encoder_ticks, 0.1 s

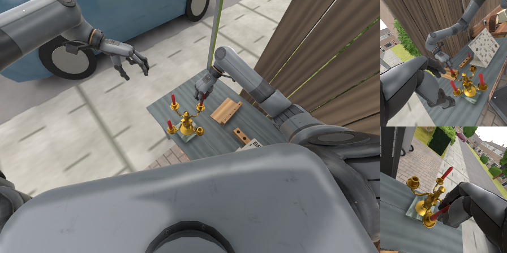R joints 27 39 -26 94 87 -91 -74, 502 -157 274, -2 5 -100, -34 94 6, 9, tips 17 32 123, 24 55 125, 6 58 124, -14 43 56. L joints 74 63 -69 85 141 -72 -59, 552 129 447, -25 -19 -95, 0 98 -20, 67, tips 17 -5 124, 27 -88 125, 6 -88 125, -13 -41 67. Torso joints 844. Base. Head -11 66. Camera 107 -11 835, 40 -8 -91, -19 -98 0
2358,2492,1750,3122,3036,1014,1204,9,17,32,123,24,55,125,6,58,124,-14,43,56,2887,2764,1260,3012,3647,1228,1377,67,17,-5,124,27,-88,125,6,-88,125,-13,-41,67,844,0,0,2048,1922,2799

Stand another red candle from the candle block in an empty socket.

2355,2484,1740,3101,3029,1021,1189,0,22,62,110,23,38,117,6,44,117,-13,42,57,2888,2759,1260,3006,3646,1226,1376,67,17,-5,124,27,-88,125,6,-88,125,-13,-41,67,843,0,0,2048,1922,2799
